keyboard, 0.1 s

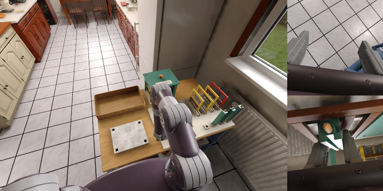R 243 847 384, 66 68 33, -44 -1 90, 29. L -474 645 -22, -61 73 31, 45 0 89, 94. Base. Camera 1676, 0 75 66, 100 0 0

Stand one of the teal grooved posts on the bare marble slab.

R> r10 w1 x19
